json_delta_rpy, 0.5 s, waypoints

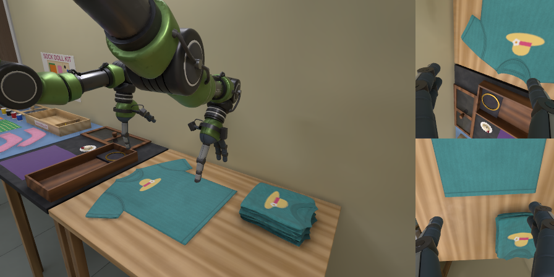R 669 -128 194, 2 0 -100, 100 0 2, 126, tips 0 -75 146, 12 74 147, -12 74 147. L 729 225 209, 48 0 -88, -88 0 -48, 126, tips 0 75 145, 12 -74 147, -12 -74 147. Base. Camera 87 -445 557, 80 46 -38, 51 -86 3

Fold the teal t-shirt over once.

{"right": {"position": {"x": -18.1, "y": -6.2, "z": -10.4}, "rotation": {"roll": -0.7, "pitch": 4.5, "yaw": 0.0}, "thumb": {"thumb_x": 0.0, "thumb_y": 0.1, "thumb_z": 0.0}}, "left": {"position": {"x": -11.4, "y": -4.6, "z": -8.5}, "rotation": {"roll": 0.2, "pitch": 1.6, "yaw": -0.1}}, "base": {"forward": -2.9, "left": 60.4, "turn_left": -0.3}}
